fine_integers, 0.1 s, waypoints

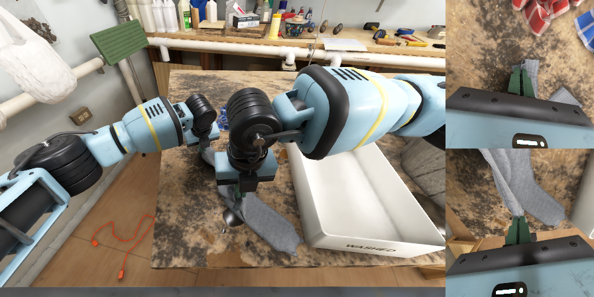R 378 -42 126, 0 0 -100, 9 -100 0, 2. L 620 78 16, 24 8 -97, 35 -94 1, 3. Base. Head 0 47. Camera 184 0 482, 68 0 -73, 0 -100 0
37820,-4199,12555,31362,1479,10,222,62030,7759,1603,-30282,-5434,-3991,346,0,0,0,-5,8208

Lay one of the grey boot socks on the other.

37860,-4134,12546,31452,1313,9,307,61999,7849,1214,-30288,-5205,-3917,373,-48,0,3,-5,8233
